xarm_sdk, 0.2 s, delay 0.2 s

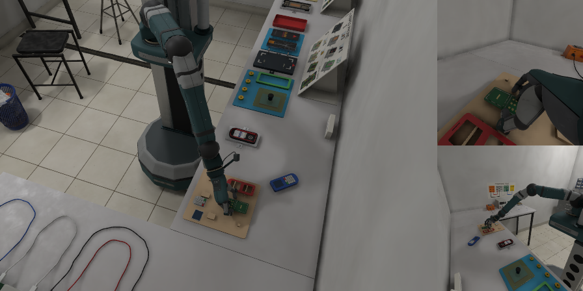R 616 531 793, -4 55 -84, 100 9 1, 29, tips 16 17 107, 16 77 108, 6 43 74. Base. Camera 1139 626 1863, -58 -18 -80, -31 95 1
arm.set_servo_cartesian([615.7, 530.9, 792.9, 179.2, -33.2, 95.9])
arm.set_gripper_position(253)
arm.move_thumb(16.2, 16.7, 106.9)
arm.move_index(16.1, 76.9, 107.8)
arm.move_middle(6.4, 43.5, 74.2)
base.move(0.0, 0.0, 0.0)

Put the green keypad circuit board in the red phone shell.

arm.set_servo_cartesian([615.3, 530.2, 791.2, 179.7, -33.1, 95.6])
arm.set_gripper_position(252)
arm.move_thumb(16.3, 16.7, 107.0)
arm.move_index(16.1, 76.8, 107.8)
arm.move_middle(6.4, 42.6, 73.5)
